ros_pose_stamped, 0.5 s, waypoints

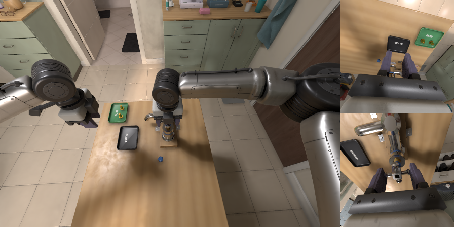R 487 -12 160, 0 0 -100, 0 -100 0, 57. L 478 244 206, 0 0 -100, 100 1 0, 28. Base. Camera 230 -4 591, 55 -4 -83, -6 -100 0
right_pose: {position: {x: 0.4873, y: -0.0115, z: 0.1603}, orientation: {x: -1.000, y: 0.001, z: 0.000, w: 0.002}}
right_gripper: {position: 0.0569}
left_pose: {position: {x: 0.4780, y: 0.2444, z: 0.2061}, orientation: {x: 0.704, y: 0.710, z: -0.001, w: 0.002}}
left_gripper: {position: 0.0282}
base: {forward: 0.0000, left: 0.0000, turn_left: 0.000}

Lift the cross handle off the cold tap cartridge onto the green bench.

right_pose: {position: {x: 0.4246, y: -0.0368, z: 0.1914}, orientation: {x: -1.000, y: 0.001, z: 0.001, w: 0.002}}
right_gripper: {position: 0.0470}
left_pose: {position: {x: 0.4783, y: 0.2443, z: 0.2062}, orientation: {x: 0.704, y: 0.710, z: -0.001, w: 0.002}}
